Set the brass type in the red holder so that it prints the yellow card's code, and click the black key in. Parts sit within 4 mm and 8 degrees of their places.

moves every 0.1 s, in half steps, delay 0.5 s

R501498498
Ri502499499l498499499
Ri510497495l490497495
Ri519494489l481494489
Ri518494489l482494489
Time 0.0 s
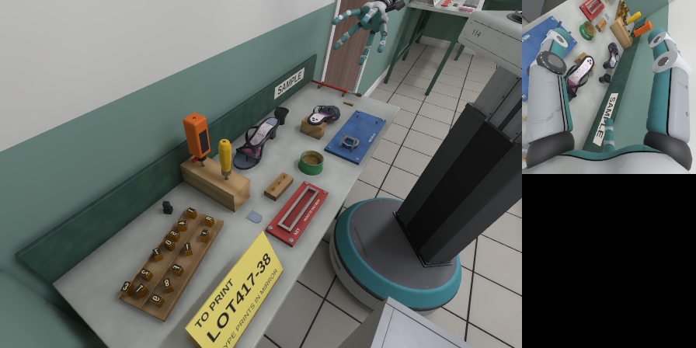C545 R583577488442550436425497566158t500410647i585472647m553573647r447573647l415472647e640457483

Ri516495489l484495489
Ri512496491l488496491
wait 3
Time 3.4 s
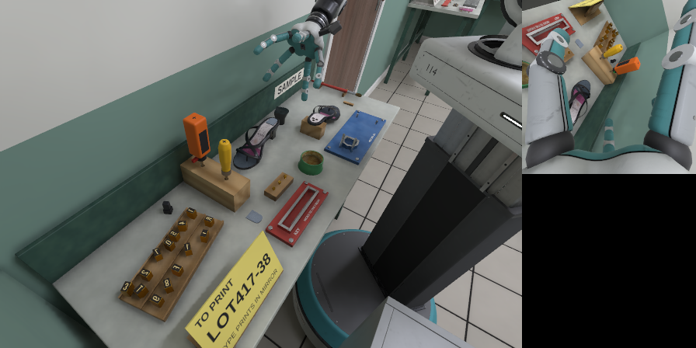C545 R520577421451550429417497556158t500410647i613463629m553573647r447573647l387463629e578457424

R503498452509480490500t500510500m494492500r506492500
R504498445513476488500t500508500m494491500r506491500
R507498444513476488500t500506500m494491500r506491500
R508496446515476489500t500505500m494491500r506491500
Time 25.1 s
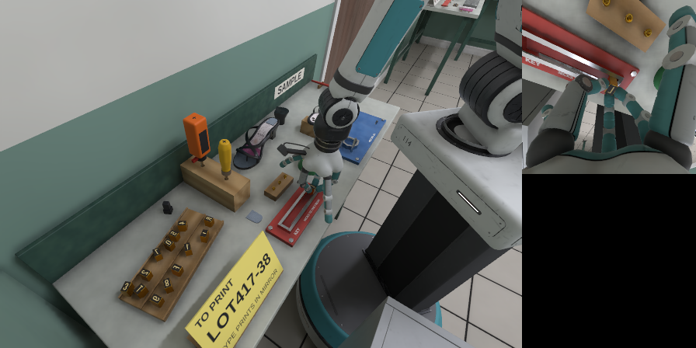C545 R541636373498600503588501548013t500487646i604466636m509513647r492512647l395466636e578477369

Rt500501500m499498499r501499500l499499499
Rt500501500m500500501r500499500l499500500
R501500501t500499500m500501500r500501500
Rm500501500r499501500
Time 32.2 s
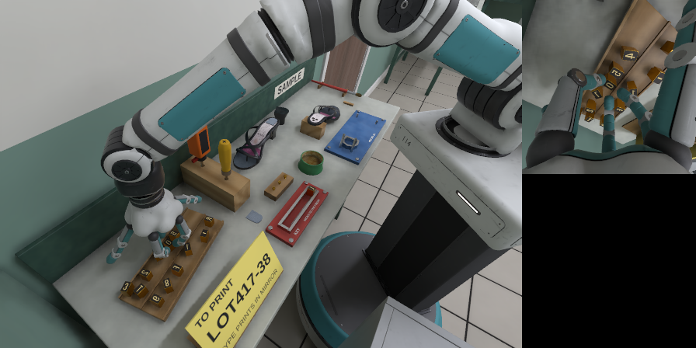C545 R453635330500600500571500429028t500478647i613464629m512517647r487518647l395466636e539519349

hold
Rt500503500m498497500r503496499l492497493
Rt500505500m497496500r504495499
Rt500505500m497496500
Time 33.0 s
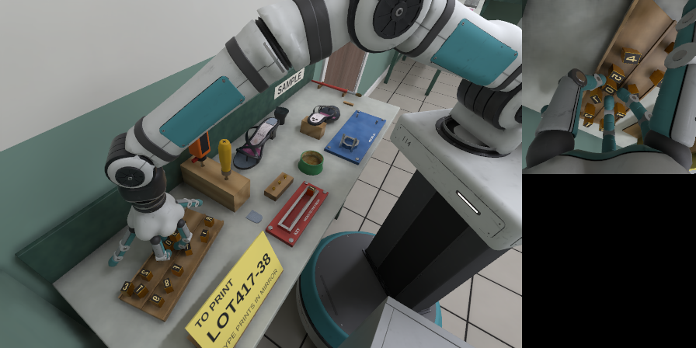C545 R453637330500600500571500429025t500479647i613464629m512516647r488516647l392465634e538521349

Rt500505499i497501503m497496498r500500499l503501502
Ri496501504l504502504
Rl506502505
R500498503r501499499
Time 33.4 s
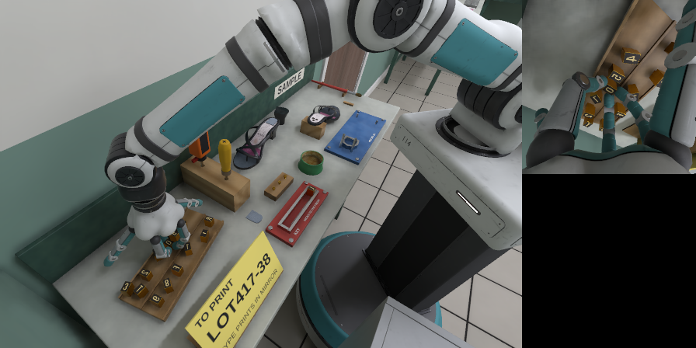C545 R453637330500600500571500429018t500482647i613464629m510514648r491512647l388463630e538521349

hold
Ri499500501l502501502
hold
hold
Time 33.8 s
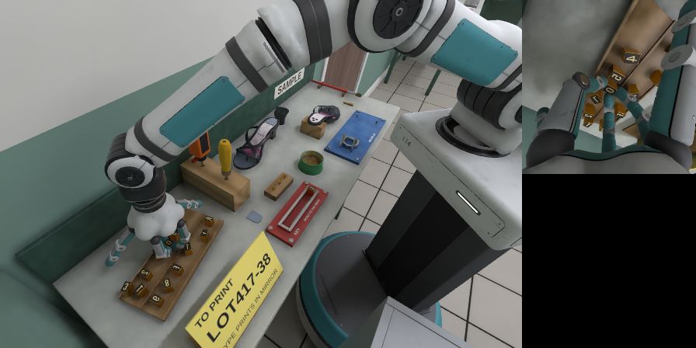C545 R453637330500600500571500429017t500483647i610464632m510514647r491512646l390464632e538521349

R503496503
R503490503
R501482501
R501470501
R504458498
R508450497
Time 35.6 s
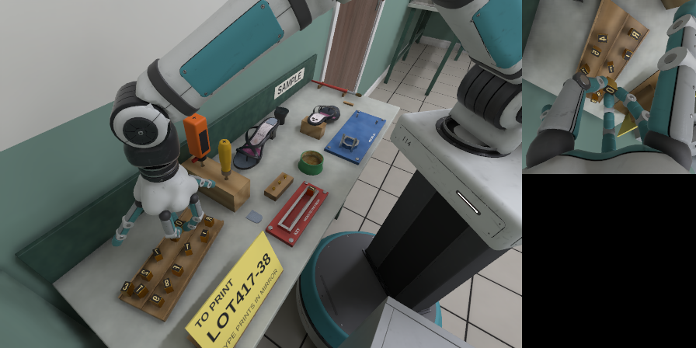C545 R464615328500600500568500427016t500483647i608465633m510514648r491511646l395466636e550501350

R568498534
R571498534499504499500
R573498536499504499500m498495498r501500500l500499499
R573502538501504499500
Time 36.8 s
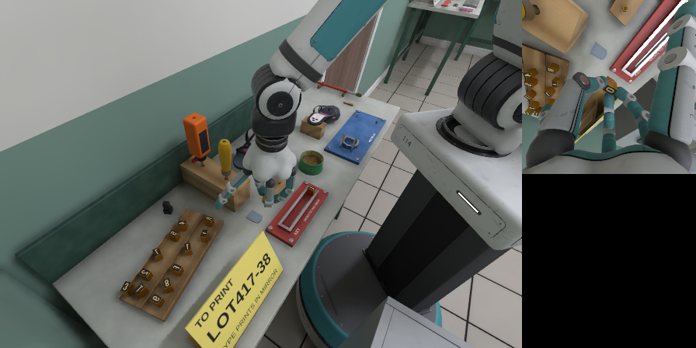C545 R511617350500600500560500420017t500483647i608465633m510514648r492512646l396466636e577478361

R538522529501502499500
R524512519
R510504509
R504500504
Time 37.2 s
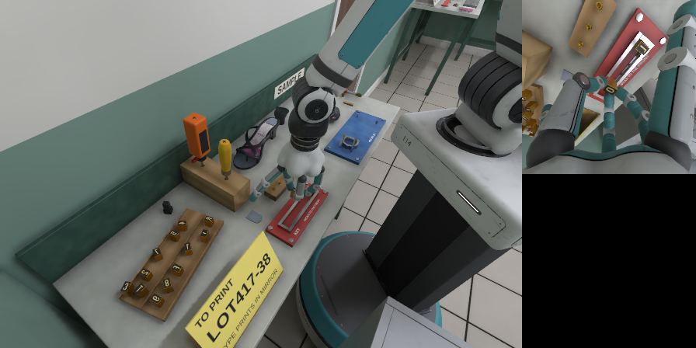C545 R529627363500600500557500418017t500483647i608465633m510514648r492512646l396466636e580476365

hold
hold
hold
R503500503500498500500
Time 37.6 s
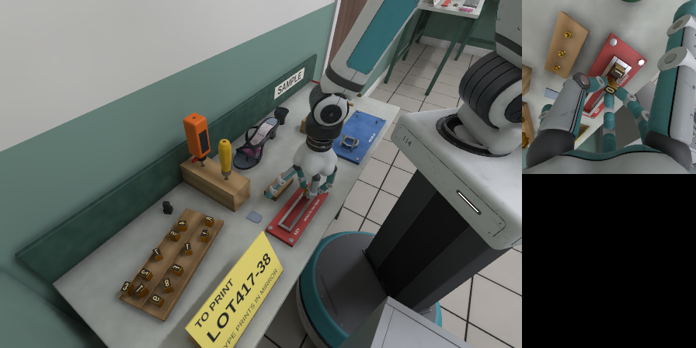C545 R537633369500600500556500417017t500483647i608465633m510514648r492512646l396466636e579477368

R505500507500496497500
R505500507500494497500
R503500505500494497500
R503504503
R501508501
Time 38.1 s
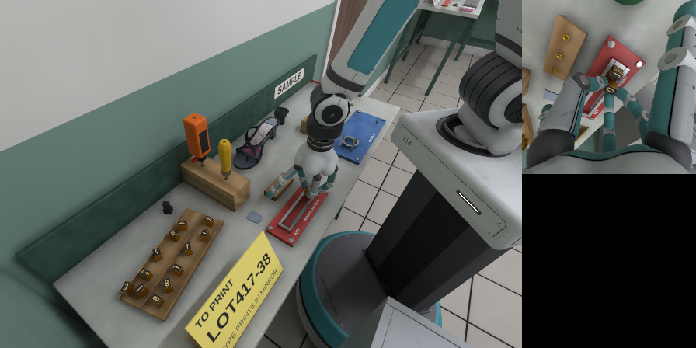C545 R538633370501600500556500417017t500483647i608465633m510514648r492512646l396466636e579477368

R501510501
R501512501
R501510501
R503508503
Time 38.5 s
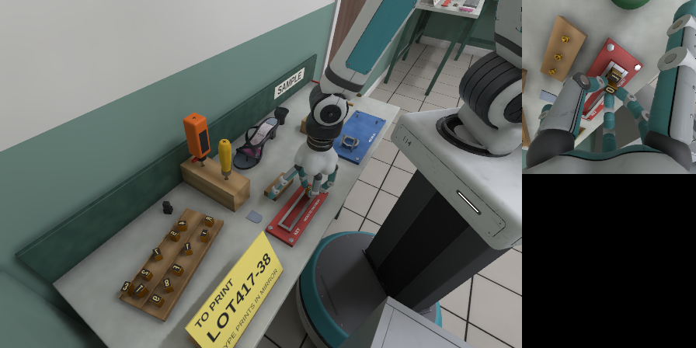C545 R538633371502600500559499420017t500483647i608465633m510514648r492512646l396466636e578477369

R503504503
R503502503
hold
hold
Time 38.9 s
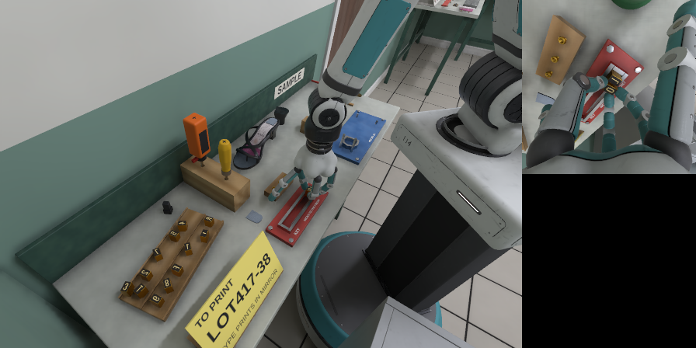C545 R539636371503600500560498420016t500483647i608465633m510514648r492512646l396466636e575479369

Rt500503499m497496498
Rt500501499m499499499
Rt500499500m501500500r500501500
Rm501501500
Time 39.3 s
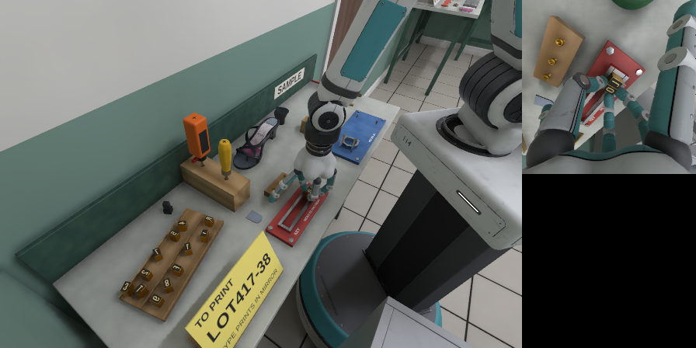C545 R539637371503600500560499420016t500483647i608465633m510514648r492512646l396466636e574480369

Rt500499500r499501500
Rt500499500m501501500r499501500
Rt500497500m502502500r498503500
Rt500496500m502503500r498503500
Rt500498499i501500499r498503500l497499498
Ri503499497m501501499l494498496
Ri504499497m500500499r499502501l493498495
R501494501l495499496
R500488500l497499497
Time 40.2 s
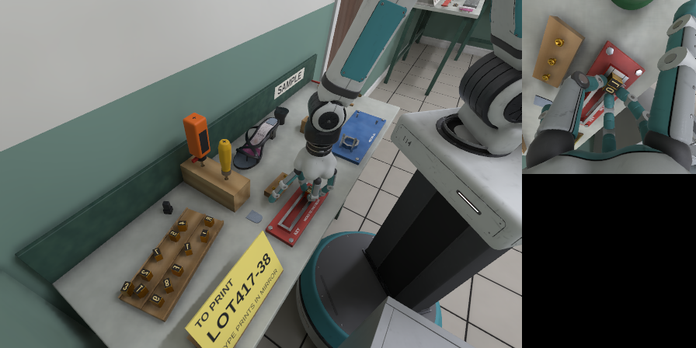C545 R539637371503600500560499420021t500481647i608465633m511516648r491513646l396466636e574480369

R499472499i502499498
R493456496l498499498
R481442488500502500500l497499497
R468438476500504500500
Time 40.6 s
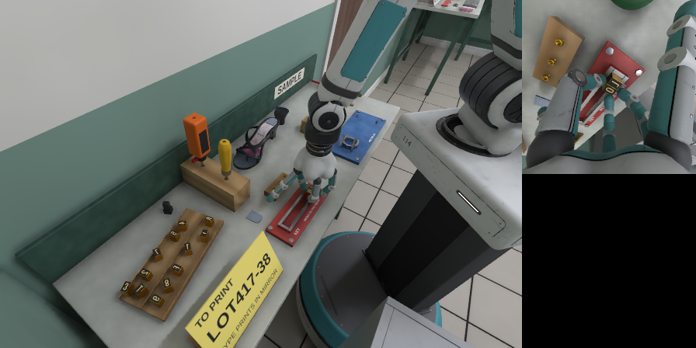C545 R539637371503600500560499420026t500479646i610464632m513517647r488516646l390464631e574480369

R448448462500504500500
R432462453500504500500
R422478446500506500500
R416492441499508501500
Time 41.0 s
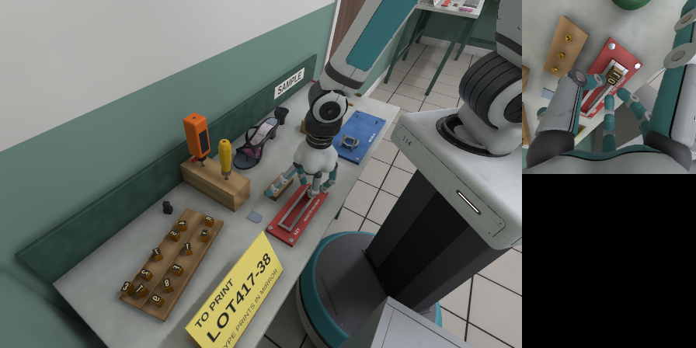C545 R537630370503600500559499420026t500479646i612463630m513517647r488517647l389464631e580477368

R414498440499508501500
R416500441499506501500
R416500441499506501500
R416498441499506501500
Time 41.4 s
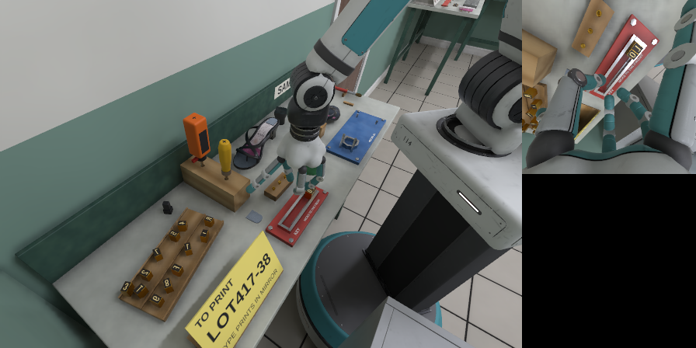C545 R524619361502600501557499418026t500479646i612463629m513517647r488517647l388464630e584475365

R416498441499506501500
R416498441499508501500
R416500441500508503500
R416500441500506503500
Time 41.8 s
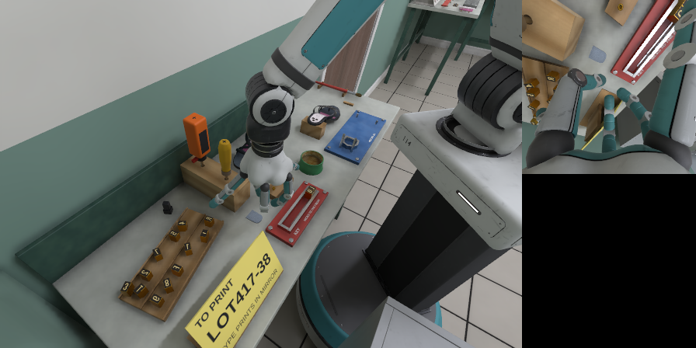C545 R505619347502600501552499415026t500479646i612463629m513517647r488517647l388464630e573480359

R416498444499506501500
R417498442497506503500
R416502441497506503500
R416508441499506501500
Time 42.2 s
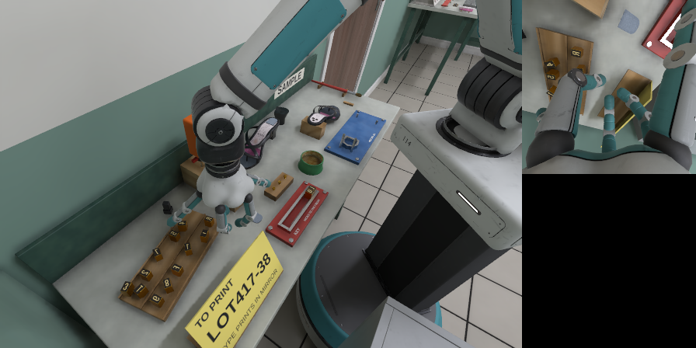C545 R486619333502600501547500412026t500479646i612463629m513517647r488517647l388464630e561489353

R420524445500506503500
R428538452500506503500
R443544462499504501500
R459542471497504503500
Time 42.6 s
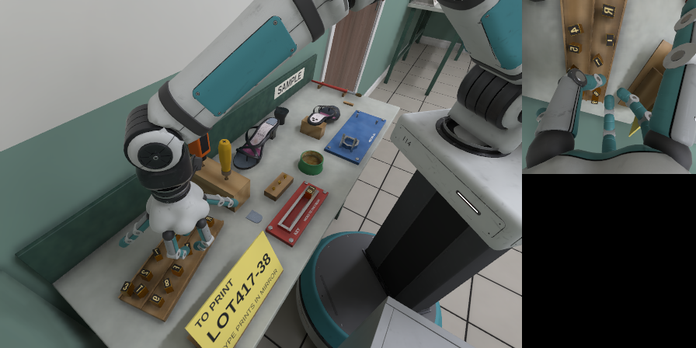C545 R467620320501600500543500410026t500479646i612463629m513517647r488517647l388464630e551502346

R476526484
R488510495
R497502500
hold
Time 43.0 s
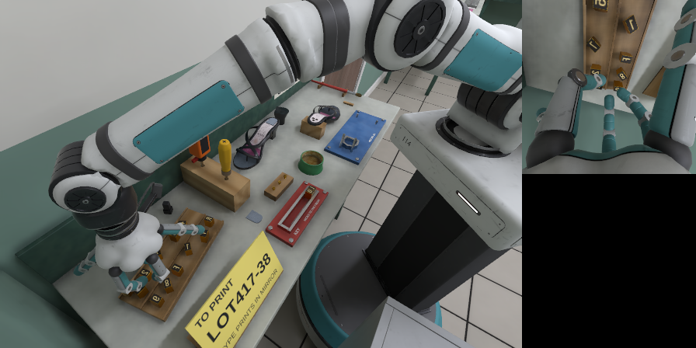C545 R450626308501600501539500408026t500479646i612463629m513517647r488517647l388464630e540523340

hold
hold
hold
hold
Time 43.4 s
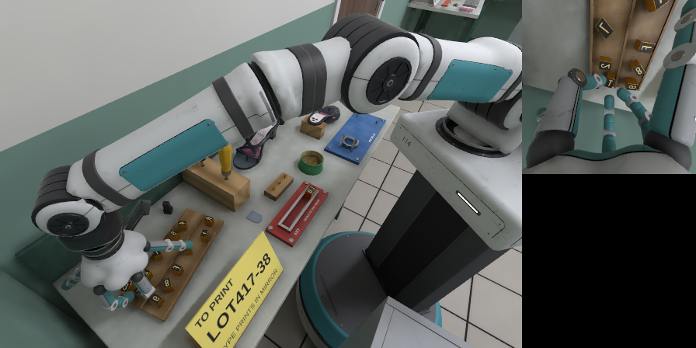C545 R445632304500600500538500407026t500479646i612463629m513517647r488517647l388464630e536536337

R502496504
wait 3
R503500503m499499499r500499499l499500499
R503504503t500502499i498501502m498498499r501497499l501500500
R501510501t500501500i500500499m499499500r500499500l499500499
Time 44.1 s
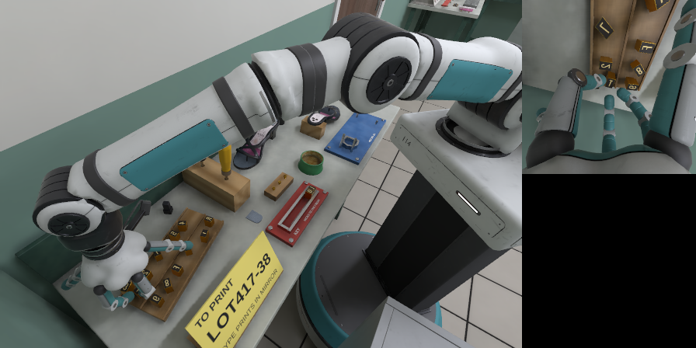C545 R445632304500600500538500407026t500479646i612463629m513517647r488517647l388464630e536536337

R501514501t500502499i499500500m499499499r501499499
R503518503500498500500i498501502l498500499
R503518503t500500501i502500499m500500501r499501501l496499496
R503512503500500500500m501501501r499501501l497499497
R501504501
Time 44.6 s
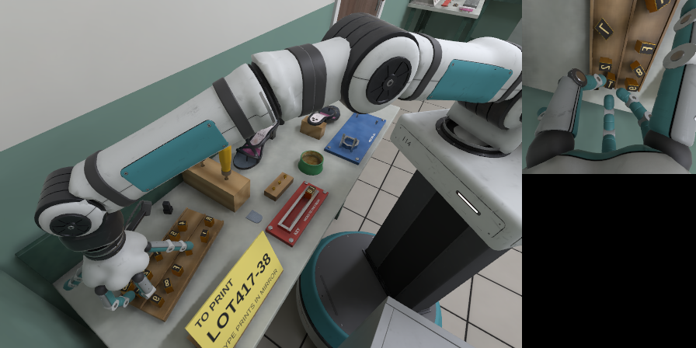C545 R445633304500600500538500407024t500479646i612463630m512516646r489515646l391464632e536536337

hold
hold
hold
hold
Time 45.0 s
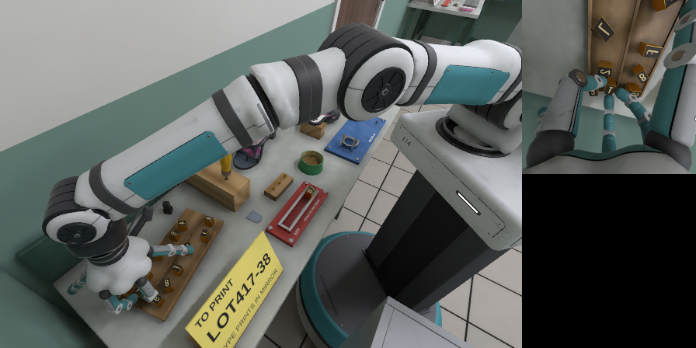C545 R445637304500600500538500408023t500480646i612464630m511516646r489516646l389464631e535539337

hold
Rt500502500m500499501r501499500
Rt500505500m498496500r503496500
R501498501t500505500m497496500
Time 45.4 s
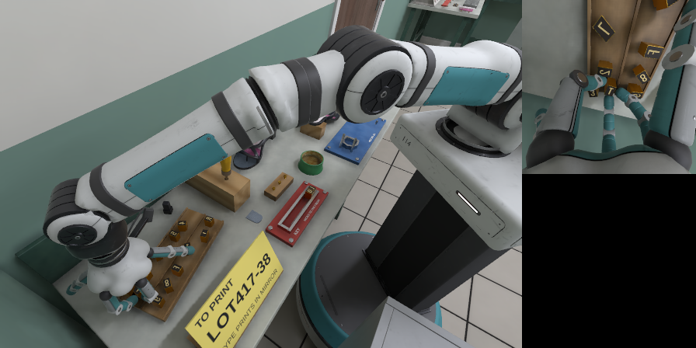C545 R445637304500600500538500408024t500480647i613464629m511516646r488516647l388464629e535540337

Rt500506500m496495500r503496500
Rt500506500m497496500r503496500
Rt500501500
Rt500503498i499500501m498498498r502498498l502500501
Rt500503497i497501502l504501504
Ri496501503l505502505
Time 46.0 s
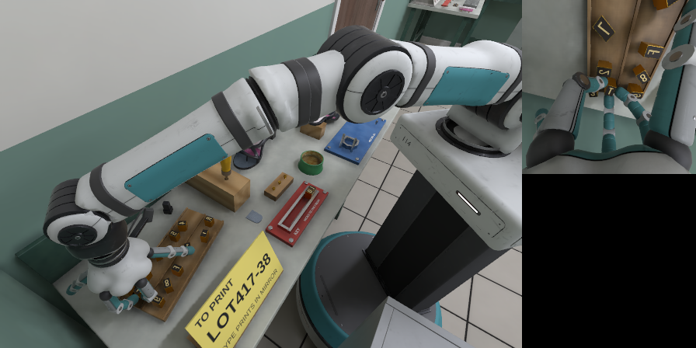C545 R445638304500600500538500408017t500484647i613464629m510514647r490513647l388464629e535540337

Ri497501503l505502504
R503496500i495501504l502501501
hold
Rt500502499i497501502m498497498l502500501
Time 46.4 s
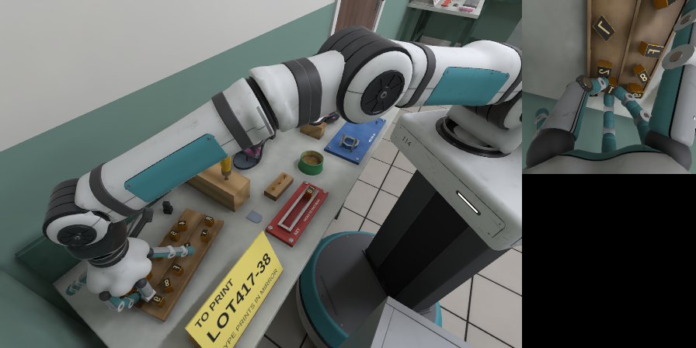C545 R445637304500600500538500408013t500485648i613464629m509512648r491511648l388464630e535540337

Ri498501501
hold
R500490503
R503478503
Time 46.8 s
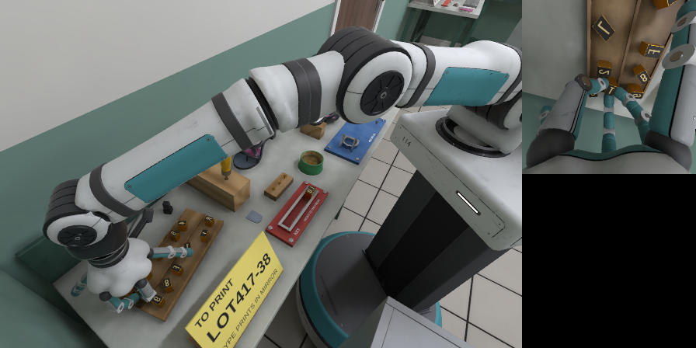C545 R445638304500600500538500408013t500486646i609465633m509512647r491512646l394466635e535540337

R506452505500506500500
R512428508500516500500
R525416517500534500500
R538416526500552500500
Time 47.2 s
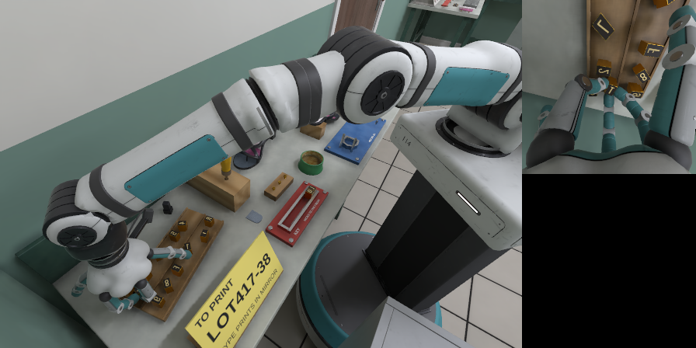C545 R445637304500600500538500408013t500486647i604466636m509512647r491512646l395466635e535540337

R549436536500570500500
R556464539500582500500
R560484541501586499500
R562494539500588497500
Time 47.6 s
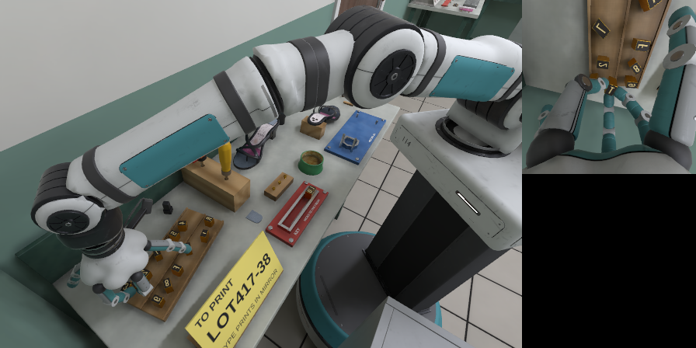C545 R446628304500600500533500405013t500486647i604466636m509512647r491512646l395466636e537532338

R560498541499588499500
R560498541500588500500
R562496542501588499500
R562498542501588499500
